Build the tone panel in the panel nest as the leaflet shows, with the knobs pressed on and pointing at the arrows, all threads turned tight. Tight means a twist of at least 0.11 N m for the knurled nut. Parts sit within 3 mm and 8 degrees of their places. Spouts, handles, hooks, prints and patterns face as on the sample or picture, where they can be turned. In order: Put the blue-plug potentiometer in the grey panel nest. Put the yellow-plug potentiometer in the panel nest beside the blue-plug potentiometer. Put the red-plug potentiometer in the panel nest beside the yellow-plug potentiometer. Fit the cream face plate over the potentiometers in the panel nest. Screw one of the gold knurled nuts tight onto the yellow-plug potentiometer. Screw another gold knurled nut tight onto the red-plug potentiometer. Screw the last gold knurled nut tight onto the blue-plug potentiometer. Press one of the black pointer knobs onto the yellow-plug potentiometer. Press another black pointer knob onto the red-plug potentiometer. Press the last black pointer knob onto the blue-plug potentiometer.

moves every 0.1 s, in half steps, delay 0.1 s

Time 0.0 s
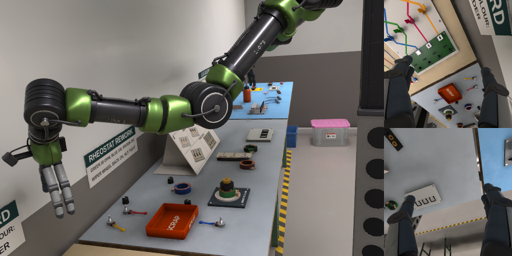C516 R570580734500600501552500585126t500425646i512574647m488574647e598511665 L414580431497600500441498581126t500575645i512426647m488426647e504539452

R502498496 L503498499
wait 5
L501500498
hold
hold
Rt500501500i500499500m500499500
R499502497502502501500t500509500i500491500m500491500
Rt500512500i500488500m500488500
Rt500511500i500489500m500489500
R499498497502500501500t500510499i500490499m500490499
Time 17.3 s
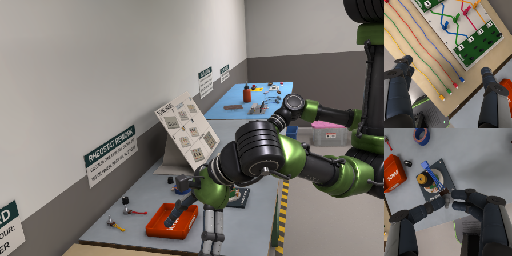C516 R542612537451587505558528577010t500486628i512514631m488514631e662581524 L488594399452587485452489587126t500575645i512426647m488426647e592581432

R518496540
R511498519504500500500
R505498507
hold
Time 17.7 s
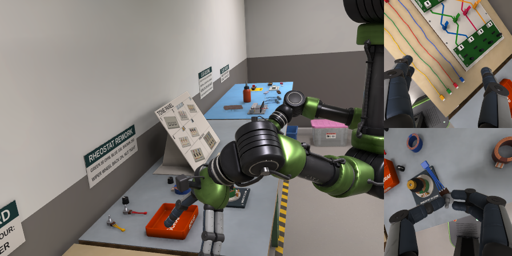C516 R545612544451587508557525578010t500486628i512514631m488514631e663581523 L488594399452587485452489587126t500575645i512426647m488426647e592581432

hold
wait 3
L505496498
hold
hold
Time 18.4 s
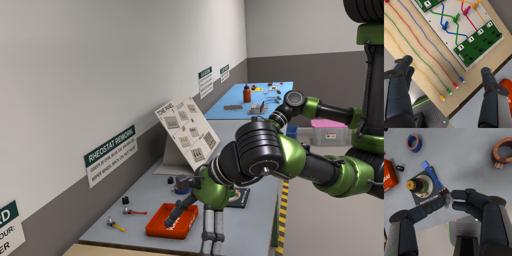C516 R545612544451587509557525578010t500486628i512514631m488514631e662581523 L488594399452587485452489587126t500575645i512426647m488426647e592581432

hold
hold
B503498498
B511493494
B520487488
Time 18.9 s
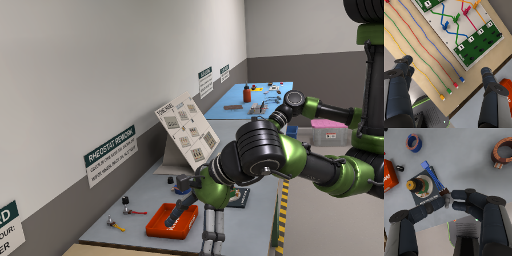C516 R545612545451587509557524578010t500486628i512514631m488514631e662581524 L488594399452587485452489587126t500575645i512426647m488426647e592581433

R499502506 B530480483
B538474478
B545469474
B550466470
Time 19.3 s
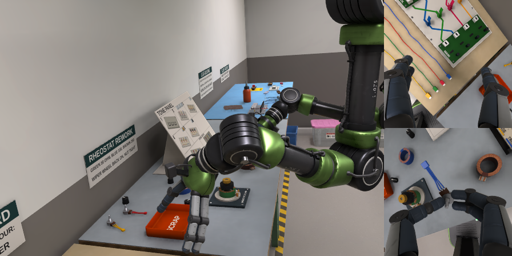C516 R544612565451587512562524575010t500486628i512514631m488514631e659581540 L479594423451586488457488589126t500575645i512426647m488426647e583581454

B553463468
B556461467
B557460466
B557461466
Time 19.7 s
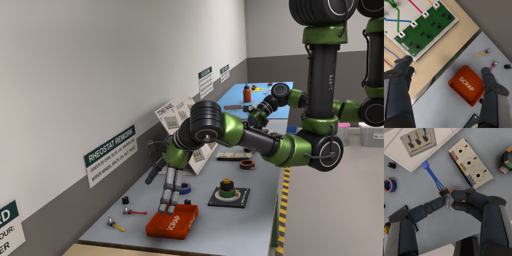C516 R543612595453587516567524570010t500486628i512514631m488514631e657581559 L467594459451587491464489593126t500575645i512426647m488426647e575581478

B555462467
B552464469
B547467472
B540472476
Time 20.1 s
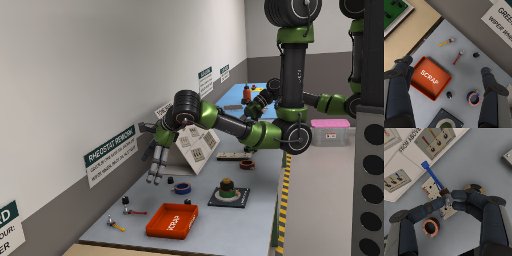C516 R546612631454587520574525563010t500486628i512514631m488514631e656581583 L457594503450587496473489596126t500575645i512426647m488426647e566581510

L504498496 B533478480
B525484485
B516490490
hold
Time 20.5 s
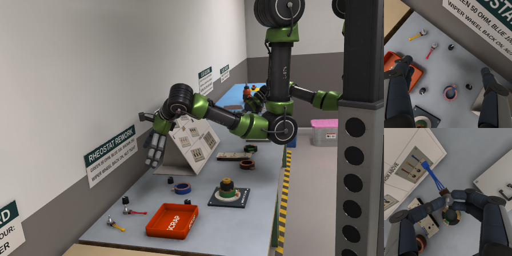C516 R550612654455587522578525558010t500486628i512514631m488514631e657581600 L454593532450586499479489597126t500575645i512426647m488426647e563581533

hold
hold
hold
hold
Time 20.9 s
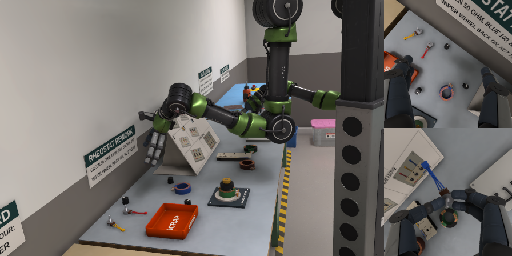C516 R551612654456587523578525558010t500486628i512514631m488514631e657581600 L454594532450586499479489597126t500575645i512426647m488426647e563581534

hold
hold
hold
hold
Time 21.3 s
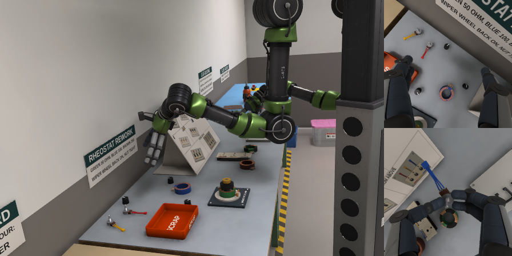C516 R550612655456587523578525558010t500486628i512514631m488514631e656581600 L453594533450587499480489597126t500575645i512426647m488426647e562581534

hold
hold
hold
hold
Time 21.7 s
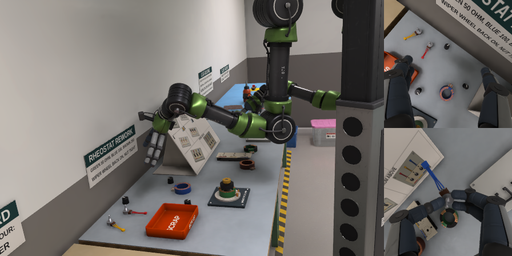C516 R550612655456587523578524558010t500486628i512514631m488514631e656581600 L453594533450587499479489597126t500575645i512426647m488426647e562581534

R519506516504498497500
R535512533505496494500
R560522559510494489500
R574530575513490487500
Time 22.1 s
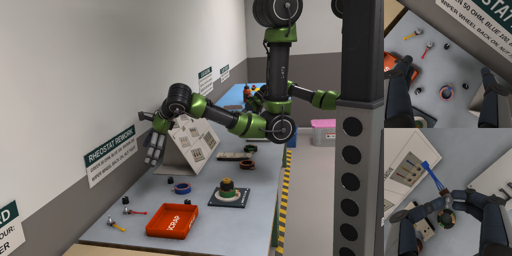C516 R552613657457587524578523559010t500486628i512514631m488514631e656581600 L453594533450587499480489597126t500575645i512426647m488426647e562581534

R588536592513488482500
R593540601508486475500
R592540607492484467500
R585538608474484458500
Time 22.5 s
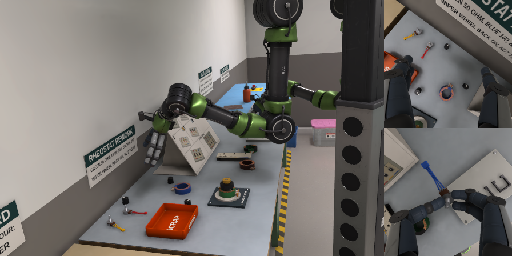C516 R566619672463589527575511565010t500486628i512514631m488514631e654581602 L453594533450587499480489597126t500575645i512426647m488426647e562581534

R572532597462484456500
R557526583456488458500
R540520558461490467500
R528514539471494477500
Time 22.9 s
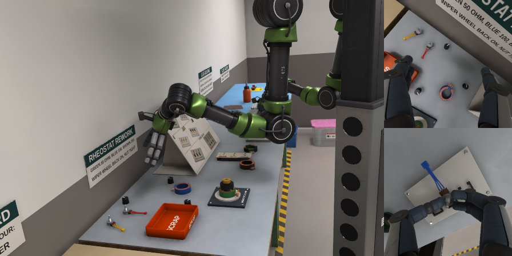C516 R579626690486599505570507571010t500486628i512514631m488514631e640577626 L453594533450587499480489597126t500575645i512426647m488426647e562581534

R515508519484496487500
R508502506
hold
hold
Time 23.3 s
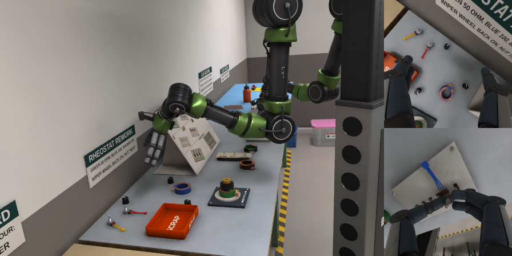C516 R582628693494600494569508572010t500486628i512514631m488514631e637575632 L453594533450586499480489597126t500575645i512426647m488426647e563581534

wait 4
R500500500
hold
hold
R501498498
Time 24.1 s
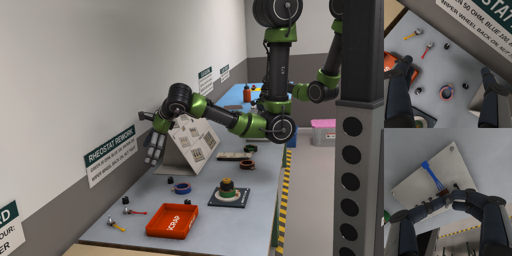C516 R582628693494600494569508572010t500486628i512514631m488514631e637575633 L453594533450586499479489597126t500575645i512426647m488426647e562581534

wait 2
R510504503499500497500
R518512505497500496500
R519520507
R515526505499498497500
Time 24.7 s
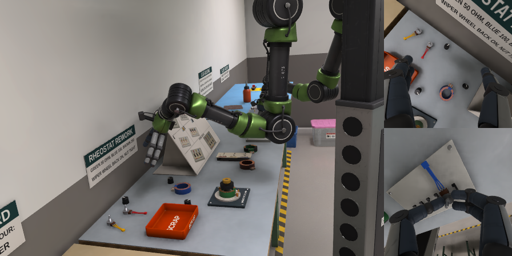C516 R584629694496600493569508572010t500486628i512514631m488514631e637575633 L453594533450587499479489597126t500575645i512426647m488426647e562581534

R508524502
R504520500
R503512499
Ri500493496
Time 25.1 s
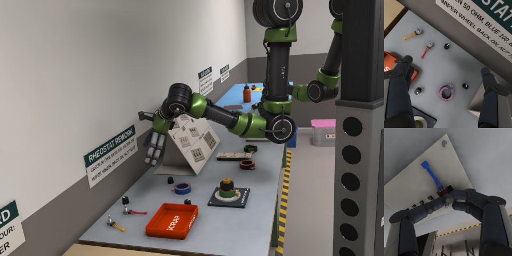C516 R585633695496600493569507573010t500486628i512514631m488514631e637575634 L453594533450587499480489597126t500575645i512426647m488426647e562581534

hold
hold
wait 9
Rt500505498i500495497m500496499 L493508492493512501500t500496500i500504500m500504500
Rt500502499i500498499m500499500 L482518487484526501500t500488500i500512500m500512500
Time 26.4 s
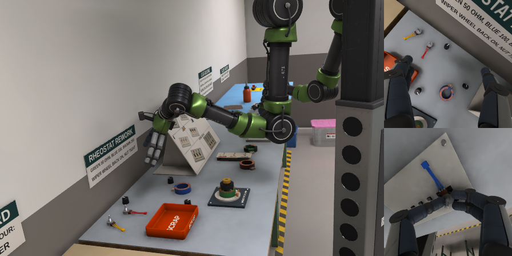C516 R585634695497600494569507572010t500486628i512514631m488514631e637575634 L453594533450587499479489597126t500575645i512426647m488426647e562581534

Rt500499500i500501500m500501500 L469532478471542499500t500488500i500512500m500512500
R501494498t500498500i500502500m500503500 L458542472464556500500t500489500i500511500m500511500
R501476498t500496500i500504500m500504500 L452550467457564501500t500489500i500511500m500511500
R505454498502502501500t500493500i500507500m500507500 L450552466454570502500t500489500i500511500m500511500
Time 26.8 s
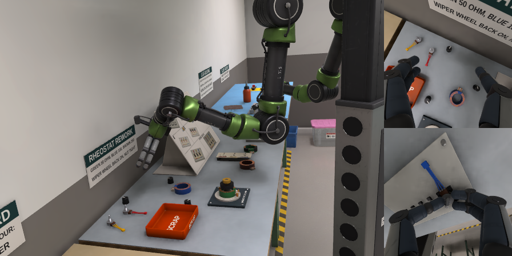C516 R585633695496600493569507572012t500485629i512514631m488515631e637575634 L449598530450586498500502600106t500562646i512439647m488439647e555580532

R532440498517506506500 L453550465452570502500t500489500i500511500m500511500
R565438499534512513500t500495501 L455546466451570504500t500489499i500511498m500511498
R604452499550518516500i500502500 L458542463450570506500t500489495i500511494m500511494
R628466500558522518500 L461538462449570508500t500489490i500512489m500512489
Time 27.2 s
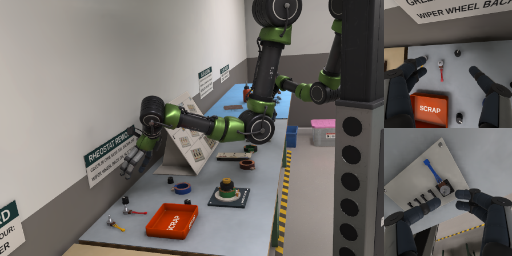C516 R589625695493600502570503571025t500479629i512520631m488521631e641577628 L440608524447585495539529587079t500549646i512452647m488452647e544578529

R642476502554526516500 L464534464447568507500t500487485i500513486m500513486
R645480506546526512500 L468530466446568504500t500489488i500511489m500511489
R644480512533526506500 L473524469446568500500t500489493i500510494m500510494
R644482517522526500500 L478516469446568495500t500490497i500509498m500509498
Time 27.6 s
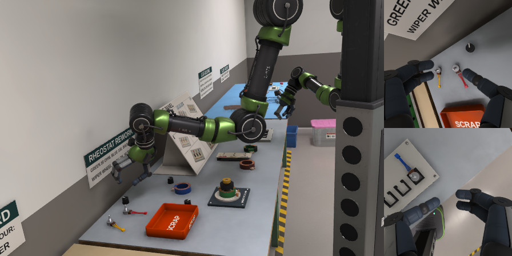C516 R611620696485593533580491559027t500477630i512521631m488521631e652581605 L433614517442581493567553552047t500533632i512469632m488469632e537576529

R643482519513528497500 L487510469446568491500t500497498i500502499m500502499
R643484519507528495500 L491506469447568489500t500495498i500503499m500503499
R645482519504528493500 L496504469449568485500t500499500i500501500m500501500
R645484519502528492500 L495504470451568482500t500496500i500503500m500503500
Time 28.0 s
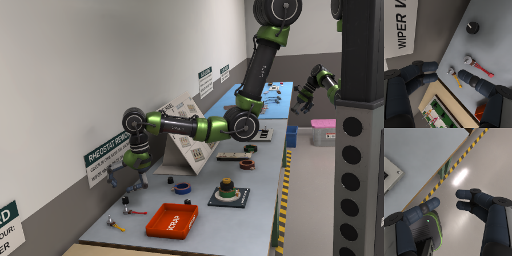C516 R635616700491589545588486545027t500477630i512521631m488521631e652581598 L430617512442581491581559503033t500526628i512475630m488475630e532575529

R644482521502528492500 L496506473454568477500t500499502
R639482521502528492500 L497510476456570476500t500498500
R630484518505526491500 L495512475460570473500t500501500i500500501m500500501
R615486516504524493500 L494514477463572470500t500499500i500501500m500501500
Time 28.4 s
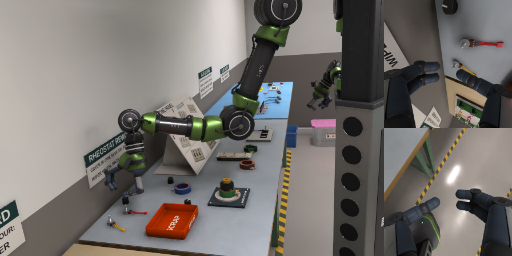C516 R659613704502588547594482530027t500477630i512521631m488521631e652581602 L429618507449585491579543456028t500523629i512478630m488478630e529573530

R590490512504518493500 L491516478467572468500t500500501
R565492508503512495500 L488518478470574467500i500501500m500501500
R536496505 L485518477475574465500
R517498502501504498500 L483518476479576462500
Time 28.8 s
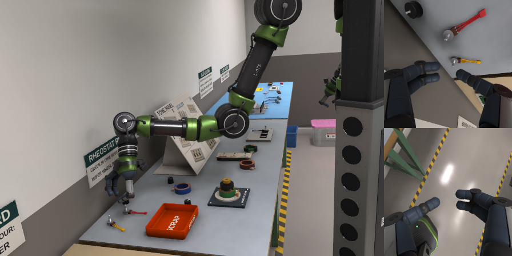C516 R676611706511587548596478519027t500477630i512521631m488521631e654581607 L428621503462592493557517419027t500523630i512479630m488479630e525571530

L480516477486576461500
L480516477490574461500
L482516478494570463500
R501500498 L483516480497564467500
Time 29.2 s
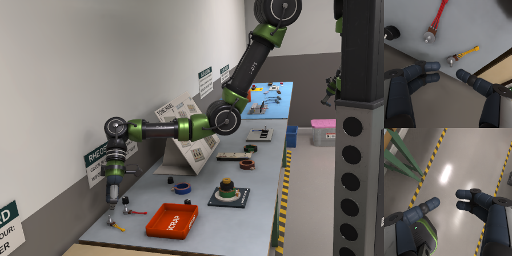C516 R678611707512587548596477517027t500477630i512521631m488521631e654581607 L425625499481598497517500402027t500523630i512479630m488479630e518568529

L488514485500552473500
L492510489503538481500
L496506494
L499500497500510496500
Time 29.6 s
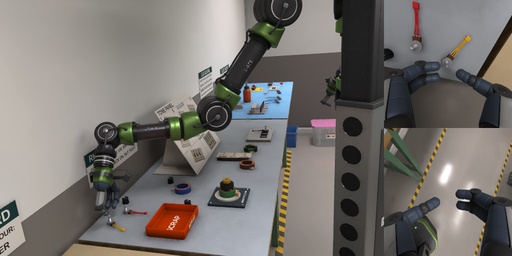C516 R678611707512587548596477517027t500477630i512521631m488521631e654581607 L422628497499600500482500402027t500523630i512479630m488479630e511562526

L503498499500502500500
hold
hold
L504512502500506500500
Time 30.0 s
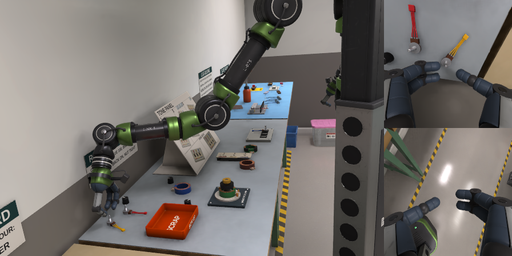C516 R678611707512587548596477517027t500477630i512521631m488521631e654581607 L422628496500600500480500402027t500523630i512479630m488479630e510562526

L502526505500512500500
L504540506500512500500
L503542504
L502538501
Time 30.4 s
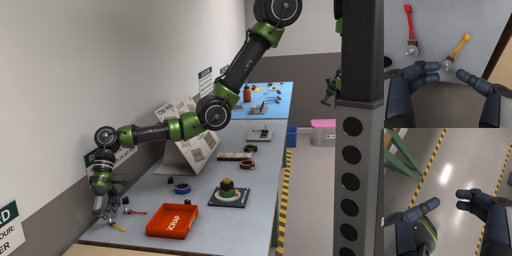C516 R678611707512587548596477517027t500477630i512521631m488521631e654581607 L422632497500600500475500403027t500523630i512479630m488479630e511563526

L503530499
L503518499
L503508499
hold
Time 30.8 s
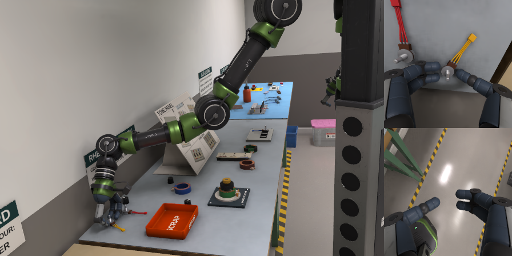C516 R678611707512587548596477517027t500477630i512521631m488521631e654581607 L422638497500600500475500403027t500523630i512479630m488479630e510562526

hold
hold
Lt500494499i500505500m500505500
L500496500
Lt500495500i500505500m500505500
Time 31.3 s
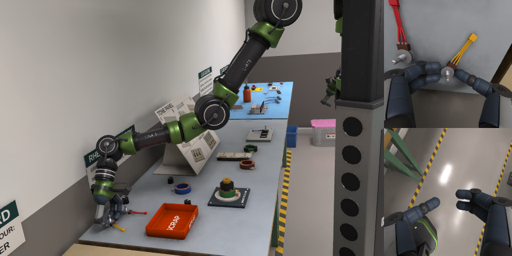C516 R678611707512587548596477517027t500477630i512521631m488521631e654581607 L422638497500600500475500403022t500520630i512481631m488481631e510562526

Lt500495500i500505500m500505500
Lt500495500i500505500m500505500
L503498499t500501500i500500499m500502500
Lt500497498i500502499m500502499
Lt500494496i500504497m500504497
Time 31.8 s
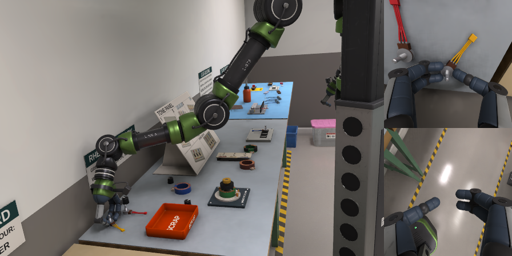C516 R678611707512587548596477517027t500477630i512521631m488521631e654581607 L422638497500600500475500403015t500517630i512484631m488485631e510562526

Li500504498
L503496499
L505476503499502502500
L512452511500506504500t500496498
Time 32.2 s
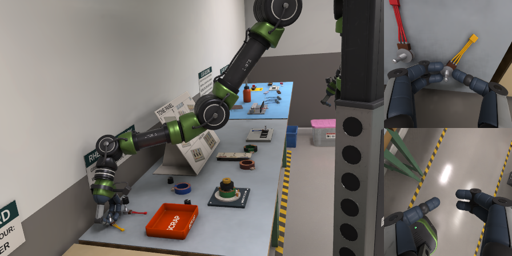C516 R678611707512587548596477517027t500477630i512521631m488521631e654581607 L422638497500600500475500403014t500515629i512484631m488485631e510562526

L532432534502514510500
L558424558504524518500
L581428584504530522500t500495498i500505498
L596434598501534525500i500506497m500505497
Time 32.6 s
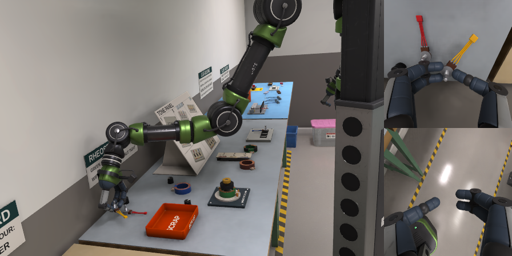C516 R677611707512587548596477517027t500477630i512521631m488521631e654581607 L429626506491600502464498407014t500515629i512484631m488485631e526572530

L602444608499534524500t500494497m500506497
L602454612499534524500
L601460611498534521500
L600464613497532519500
